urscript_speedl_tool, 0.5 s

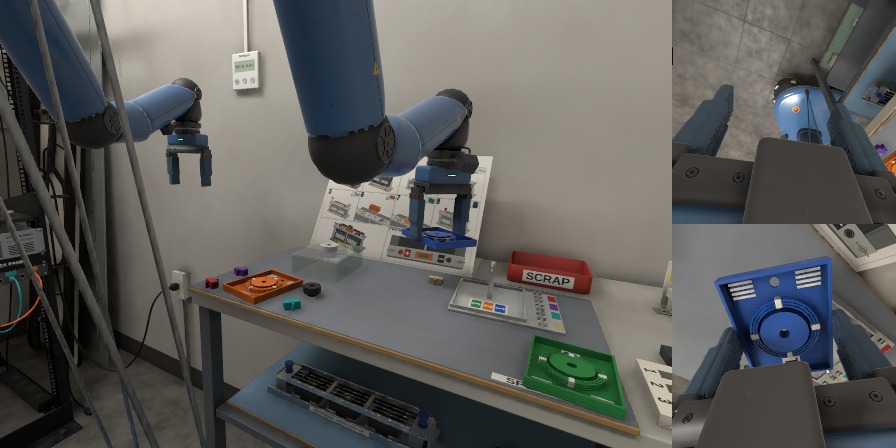R 202 140 662, 0 100 0, 94 0 34, 89. L -391 84 942, 0 100 0, 94 0 -33, 94. Base. Camera 261, 1 20 98, 100 -3 0

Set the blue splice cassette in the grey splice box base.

speedl(in_tool([-0.146, 0.075, 0.005, -0.01, 0.01, 1.21]), a=5) # right
rq_move(26) # right
speedl(in_tool([0.000, 0.000, 0.000, 0.00, 0.00, 0.00]), a=5) # left
rq_move(0) # left
set_base([0.000, 0.000, 0.000])
